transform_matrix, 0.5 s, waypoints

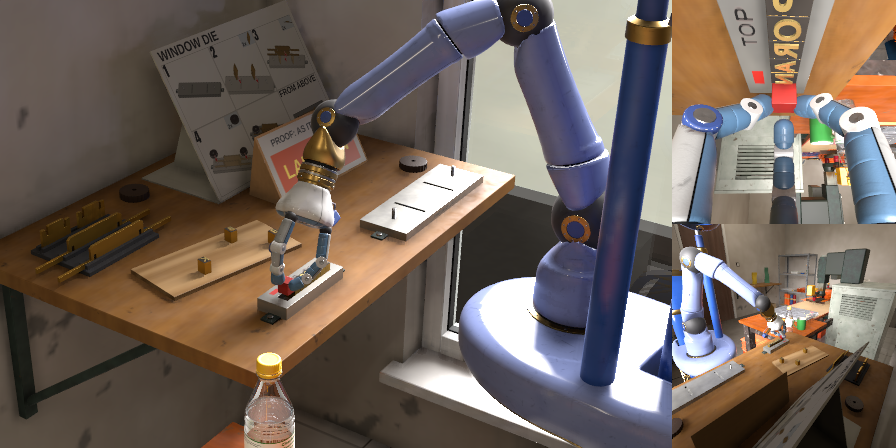R 370 371 58, -9 57 -82, -92 28 29, 16, tips 0 -18 146, 14 9 147, -11 6 144. Base. Camera -629 1480 911, 56 -69 -45, -77 -64 2
matrix: -0.392 -0.915 -0.090 0.370 -0.773 0.275 0.572 0.371 -0.498 0.294 -0.816 0.058; gripper: 0.016; thumb: 0.000 -0.018 0.146; index: 0.014 0.009 0.147; middle: -0.011 0.006 0.144
base: 0.000 0.000 0.000

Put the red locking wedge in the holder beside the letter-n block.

matrix: -0.393 -0.915 -0.090 0.370 -0.773 0.276 0.571 0.370 -0.498 0.294 -0.816 0.048; gripper: 0.000; thumb: 0.000 -0.014 0.144; index: 0.010 0.003 0.145
